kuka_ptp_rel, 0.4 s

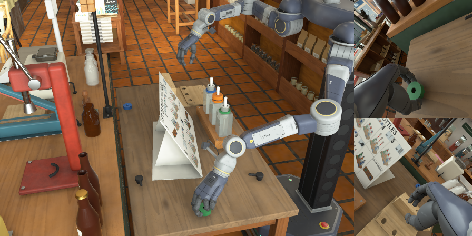R joints 69 96 -91 93 89 -52 11, 543 -315 225, 0 0 -100, 96 26 0, 23, tips 15 28 124, 24 66 125, 7 66 125, -10 40 66, -21 39 59. L joints 44 68 -91 43 49 -44 46, 663 436 10, 0 1 -100, -87 -50 0, 38, tips 16 -21 124, 23 -74 125, 6 -74 125, -10 -40 62, -21 -39 56. Torso joints 597. Base. Camera 907 1217 861, -17 -84 -52, -98 21 -2

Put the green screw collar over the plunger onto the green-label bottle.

R: PTP_REL {A1 0.04, A2 0.11, A3 0.15, A4 0.00, A5 0.15, A6 -0.13, A7 -0.05}
R: GRIP(23.1)
L: PTP_REL {A1 4.71, A2 3.57, A3 -1.66, A4 13.71, A5 -1.12, A6 -6.80, A7 4.79}
L: GRIP(23.4)
L: SET_thumb({thumb_x -0.7, thumb_y 4.8, thumb_z 1.0})
L: SET_index({index_x 0.7, index_y -2.1, index_z 0.1})
L: SET_middle({middle_x 0.2, middle_y -2.9, middle_z 0.4})
L: SET_ring({ring_x 0.1, ring_y 0.0, ring_z -2.7})
L: SET_little({little_x 0.5, little_y -1.1, little_z -2.8})
SET_torso({t1 -1.2})
